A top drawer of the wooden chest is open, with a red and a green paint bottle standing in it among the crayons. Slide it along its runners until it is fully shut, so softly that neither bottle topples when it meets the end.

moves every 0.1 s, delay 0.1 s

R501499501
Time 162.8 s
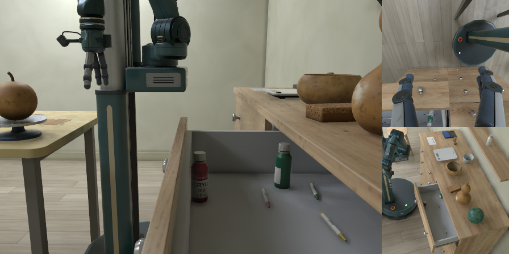C512 R439515457500600500501500600106t500437622i510562623m490562623e469426495

R503502497499500499500
R505505490497499498500
R509510480494498495500
R513515470491497493500
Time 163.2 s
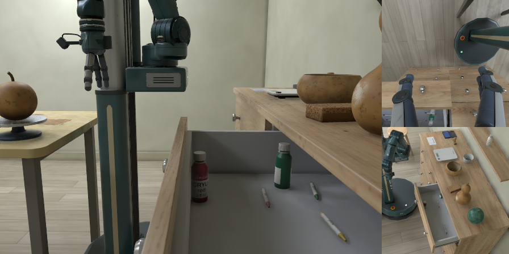C512 R440517454503600497500503600106t500437622i510562623m490562623e468427494

R515517462489496492500
R517518457488496490500
R518518454487496489500
R518518454487496489500
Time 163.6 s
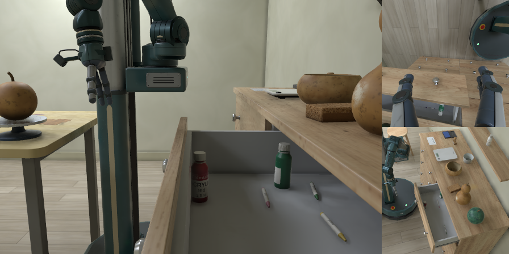C512 R447524436517597483496518598106t500437622i510562623m490562623e463432485

R519518455486496489500
R520519455486496489500
R522521456486495489500
R524523458486495489500
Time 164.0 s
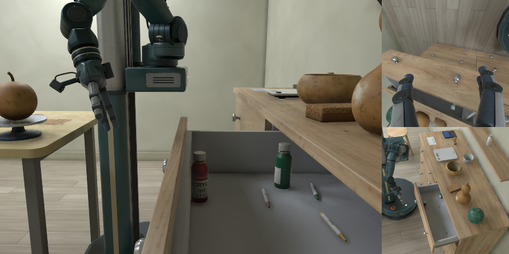C512 R456533415534588467494537593106t500436622i510563623m490563623e458443473

R526526461486496489500
R528529465485496489500
R530531471485496489500
R532532477486496489500
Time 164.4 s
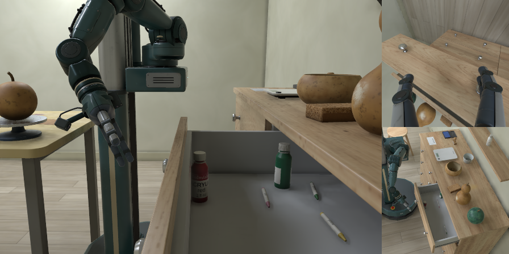C512 R467545398551573454495556583106t500436622i510563623m490563623e457461463

R530530483487497490500
R528526489489497491500
R524520494492498494500
R520513497
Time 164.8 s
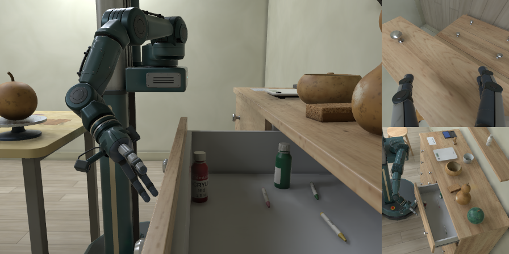C512 R480557391563556446500569572106t500436622i510563623m490563623e459481458

R518507499
R516502501
R514500501
R514500501
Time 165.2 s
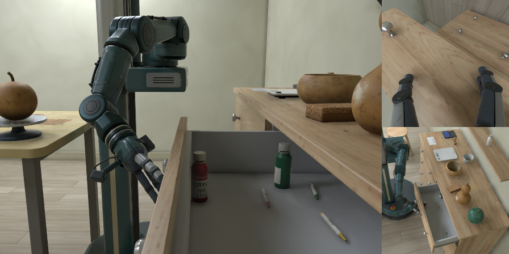C512 R487560390563555445501571571106t500436622i510563623m490563623e463486458

R518500501
R526500501
R535501502m500498501
R540502503m500497502
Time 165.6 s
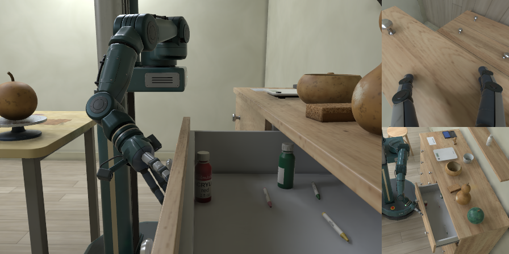C512 R491560389562556445499571571106t500436622i510563623m490565622e467485458

R542502503m500496502
R540501502
R539501502m500497501
R538501502m500496501
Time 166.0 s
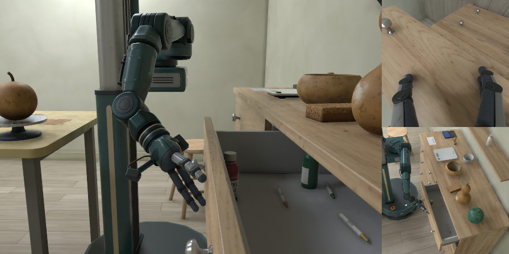C512 R505560390562556446498571571106t500436622i510563623m490564623e476484458

R539501502
R540501502
R540501502m500495502
R540501502
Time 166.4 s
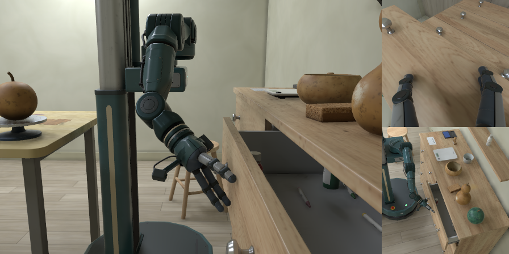C512 R517560389562556446498571571106t500436622i510563623m490564622e484484458

R540501502
R540501502m500494503
R538501502
R536501502
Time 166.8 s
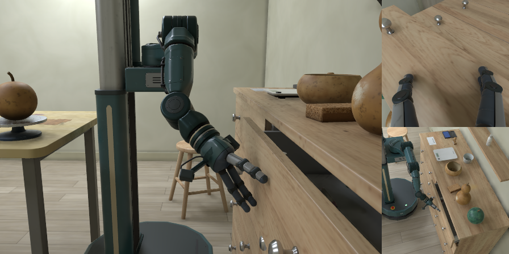C512 R530560389562556446498571571106t500436622i510563623m490564622e493486459

R532501502m500494503
R529501502
R524501501m500494503
R520501502
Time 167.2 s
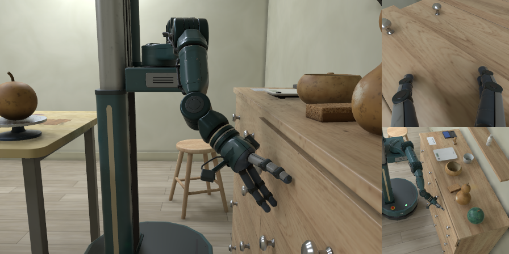C512 R539560389563556446498570571106t500436622i510563623m490564623e499487460

R517501502m500493502
R516501501
R514501501
hold
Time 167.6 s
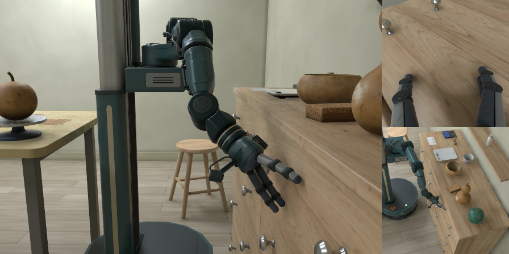C512 R542560389563556446498570571106t500436622i510563623m490563623e501488461

hold
hold
hold
R511500501
R513500501
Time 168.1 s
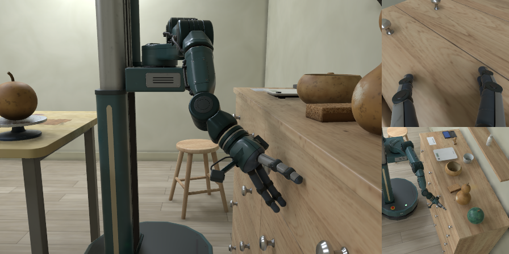C512 R543560389563556446498570571106t500436622i510563623m490563623e502488461

R514501502m500492503
R515501502
R517501502
R519501502m500491504
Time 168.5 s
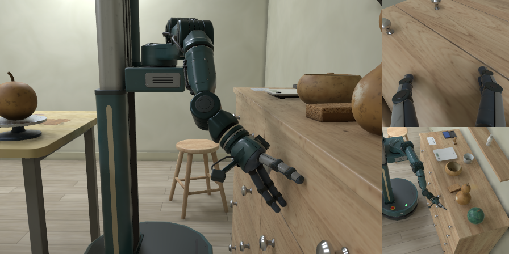C512 R543560389562557446498570571106t500436622i510563623m490564622e502488461

R501500501500500500500m500490504
R501501502m500489504
R502500500
hold
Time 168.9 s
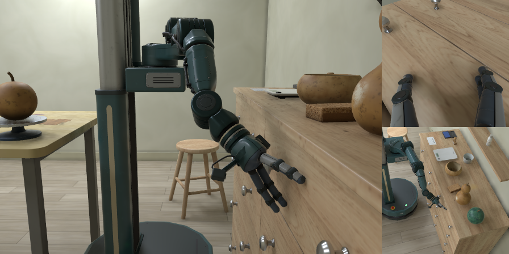C512 R543560389562558447495570571106t500436622i510563623m490560624e502487460

R504499501m500496501
R503499501
R497499501m500496501
R488498501m500497501
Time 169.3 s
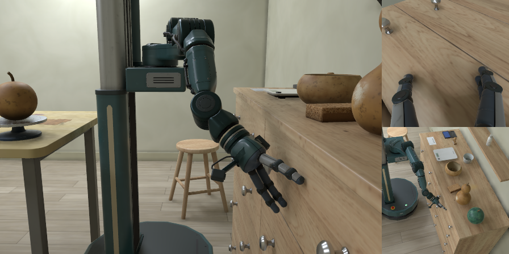C512 R543560389562558447496570571106t500436622i510563623m490560624e502487461

R472496500m500501500
R458493500m500505499
R451491500
R452488501m500503499
